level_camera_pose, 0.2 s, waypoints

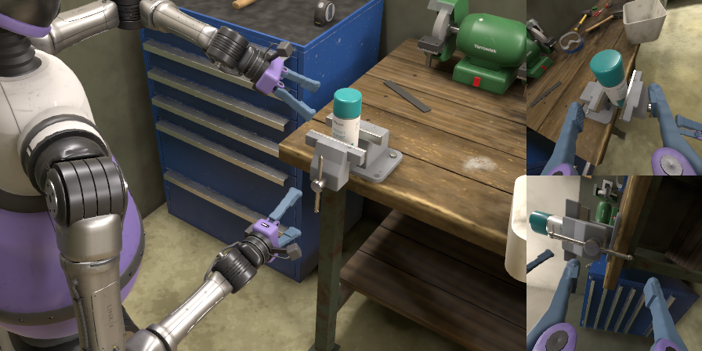R 46 916 1014, 60 1 80, -1 100 0, 100. L 86 708 1148, 83 54 -13, -15 0 -99, 100. Camera 914, -1 62 78, 100 2 0
R511729503560501580499600500100 L521677537583554487485500401100

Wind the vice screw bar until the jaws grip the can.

R511729503560500580499600500100 L518675537583554487484500401100
